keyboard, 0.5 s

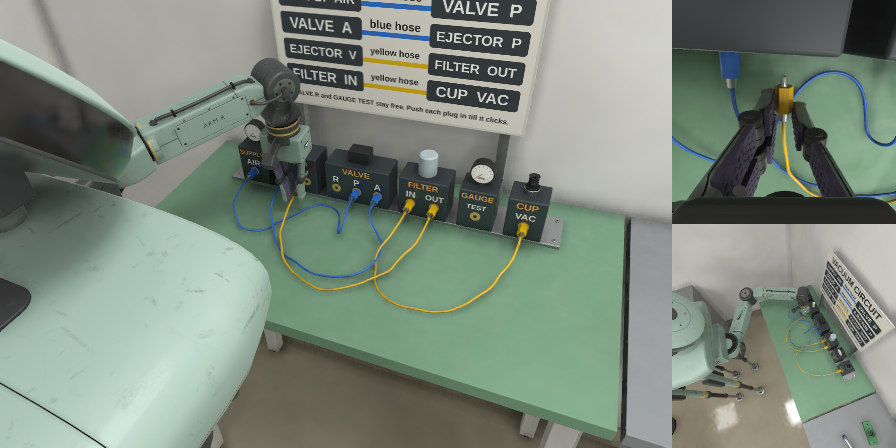R -125 642 875, 2 100 7, 94 0 -35, 14. Base. Camera 699, -4 65 76, 100 6 0

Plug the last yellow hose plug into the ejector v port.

> d2 f4 w4 k2 e2 x14
